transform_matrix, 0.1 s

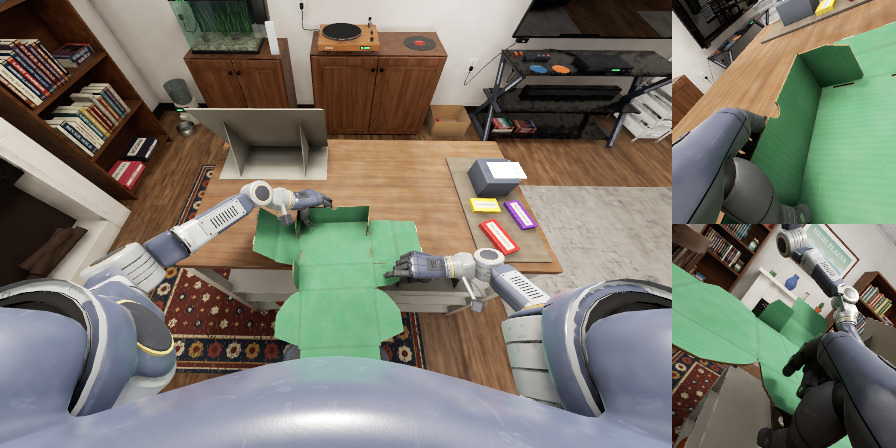R 277 -180 827, 4 57 -82, 5 82 57, 40, tips 15 9 124, 15 84 125, 6 44 74, -10 40 66, -22 40 60. L 479 54 845, -5 -27 -96, -55 81 -20, 61, tips 15 -9 124, 21 -85 126, 4 -84 125, -12 -85 122, -27 -87 110. Base. Head 0 60. Camera 70 0 1484, 52 0 -86, 0 -100 0
right matrix: -0.998 0.046 0.038 0.277 0.059 0.817 0.573 -0.180 -0.005 0.574 -0.819 0.827; gripper: 0.040; thumb: 0.015 0.009 0.124; index: 0.015 0.084 0.125; middle: 0.006 0.044 0.074; ring: -0.010 0.040 0.066; little: -0.022 0.040 0.060
left matrix: -0.836 -0.547 -0.045 0.479 -0.517 0.812 -0.269 0.054 0.184 -0.201 -0.962 0.845; gripper: 0.061; thumb: 0.015 -0.009 0.124; index: 0.021 -0.085 0.126; middle: 0.004 -0.084 0.125; ring: -0.012 -0.085 0.122; little: -0.027 -0.087 0.110
base: 0.000 0.000 0.000
head: 0.001 1.047

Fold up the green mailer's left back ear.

right matrix: -0.999 0.037 0.033 0.278 0.049 0.821 0.569 -0.156 -0.006 0.569 -0.822 0.829; gripper: 0.039
left matrix: -0.838 -0.544 -0.045 0.474 -0.511 0.811 -0.287 0.051 0.193 -0.217 -0.957 0.831; gripper: 0.063; thumb: 0.021 -0.006 0.125; little: -0.027 -0.086 0.110
head: 0.004 1.046
